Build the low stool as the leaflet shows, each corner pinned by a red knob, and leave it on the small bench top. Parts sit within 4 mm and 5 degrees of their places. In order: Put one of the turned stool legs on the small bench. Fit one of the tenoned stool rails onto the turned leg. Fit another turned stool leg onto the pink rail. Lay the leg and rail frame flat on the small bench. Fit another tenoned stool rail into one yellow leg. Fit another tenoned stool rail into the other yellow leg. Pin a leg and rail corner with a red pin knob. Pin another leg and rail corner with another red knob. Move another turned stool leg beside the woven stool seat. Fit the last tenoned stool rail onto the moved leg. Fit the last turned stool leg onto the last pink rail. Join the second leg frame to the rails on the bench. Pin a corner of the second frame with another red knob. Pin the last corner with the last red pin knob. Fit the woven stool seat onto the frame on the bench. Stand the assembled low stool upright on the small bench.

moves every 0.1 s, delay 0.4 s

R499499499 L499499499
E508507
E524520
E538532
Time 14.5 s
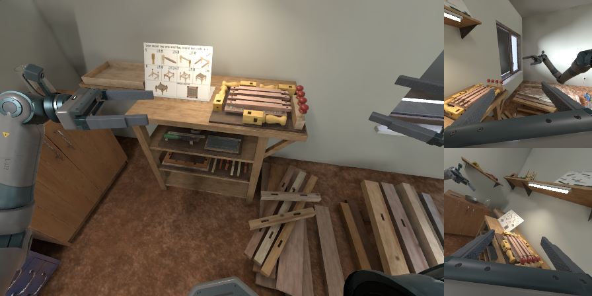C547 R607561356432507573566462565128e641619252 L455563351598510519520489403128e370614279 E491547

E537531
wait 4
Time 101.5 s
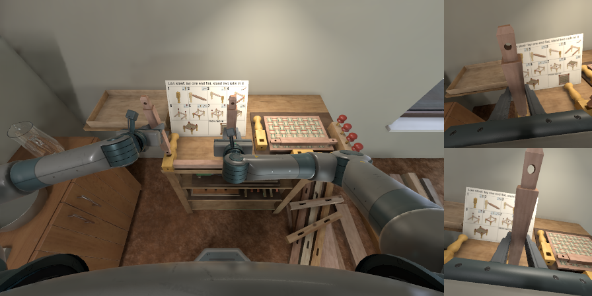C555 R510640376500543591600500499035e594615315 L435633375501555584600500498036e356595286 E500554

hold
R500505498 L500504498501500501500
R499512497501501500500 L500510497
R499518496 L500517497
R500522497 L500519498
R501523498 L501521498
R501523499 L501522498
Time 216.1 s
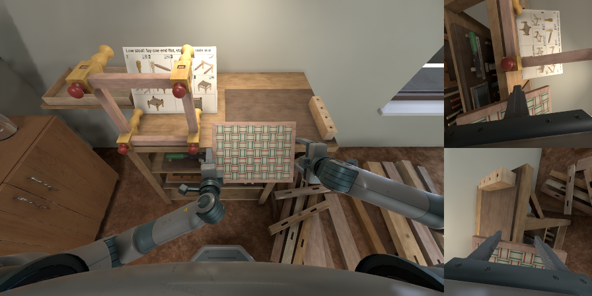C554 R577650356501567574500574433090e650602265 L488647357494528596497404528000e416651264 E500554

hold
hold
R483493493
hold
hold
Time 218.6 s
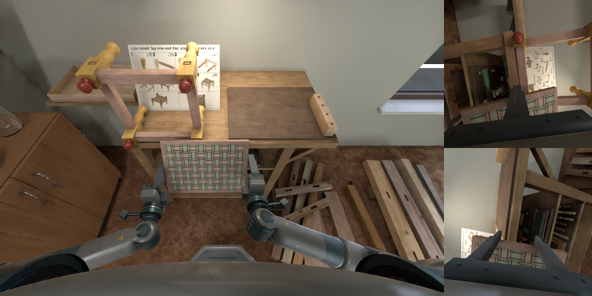C555 R524657344501536593500593464090e603647254 L435655344494514599497401514000e364624243 E500554

R439457509512495502500e448506523 L466458511505503498500
R442454511512495501500e451503524 L469454512505503499500
R444452511513495501500e452499525 L471452512505503499500
R447450512513495501500e454496527 L474450513505503499500
R449450513513495501500e457494528 L476449514505503499500
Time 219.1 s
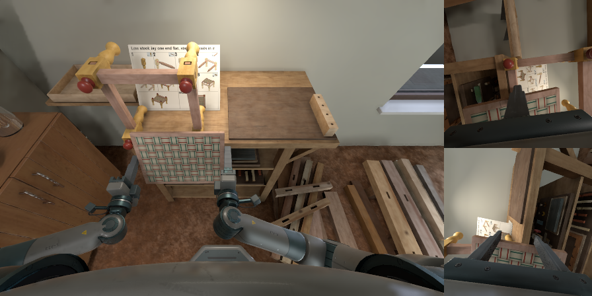C555 R502644348501523597500597477090e580652261 L413643348494509599497400509000e349604243 E500554

R452452516512495501500e460492530 L479451517505503499500
R456457519510495501500e465490530 L484456520504503500500
R466469519507495501500e475490526 L493468520
R476481517 L503480518502503499500
R483490510 L510490512
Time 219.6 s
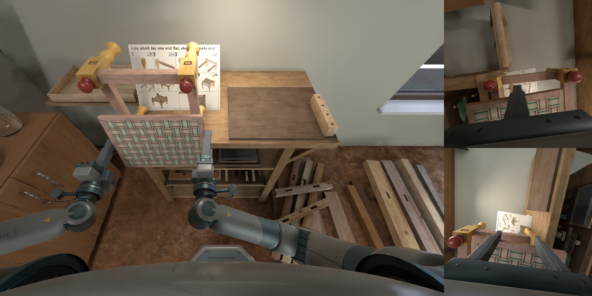C555 R486626355501506600499600494090e563651271 L396625355494503600498400503000e339582245 E500554

R486493503502496500500
R487495498
hold
hold
R488493498505497499500 L515496503502504499500
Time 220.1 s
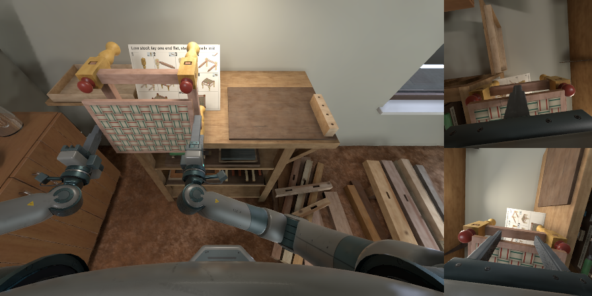C555 R480619362500501600499600499090e558649278 L391618362494501600498400500000e338577246 E500554

R489491501509498499500 L516495509504506498500
R489491508509498499500 L516495516
R489493514507497499500 L516496521
R488494519 L516496523
R488495522 L516496524
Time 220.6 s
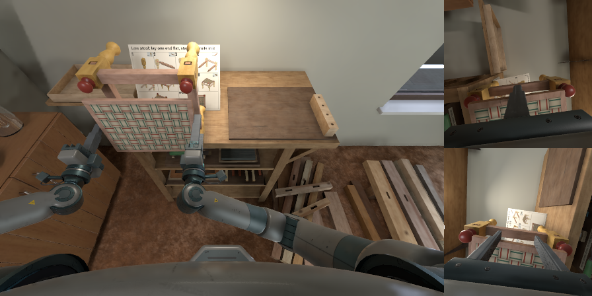C555 R480618363502497600500600503090e557649278 L391617363495499600498400499000e338578247 E500554

R488496523e497491520 L515496524
R488496523e496490521 L515496524
R488496523 L515496524
R488496522 L515496524
R488496519 L515496520
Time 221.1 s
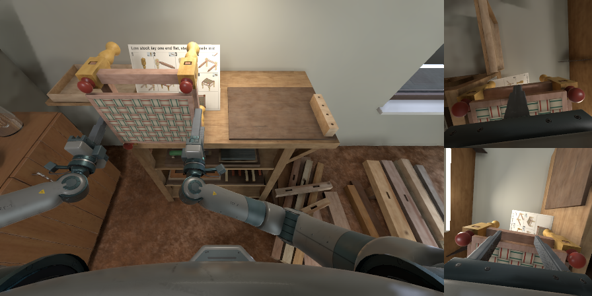C555 R481617373503491600500600509090e558647283 L391617374496497600497400497000e340584250 E500554

R488497514 L515497516
Le505507510
R488497501 L515497503
hold
hold
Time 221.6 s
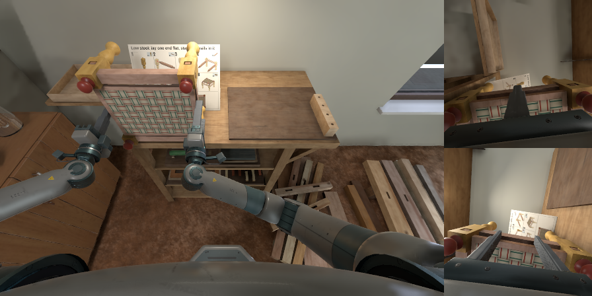C555 R481618382502491600500600509090e558644289 L392617383496497600497400497000e343590254 E500554

hold
R498497497 L504497498
R508496497501496499497 L494497498500504499540
R520495498501495498500 L482498501499503501540
R532494500500494495500e545495506 L469502507496503504540
R536489504500487489500e568485515 L462511522488505510540
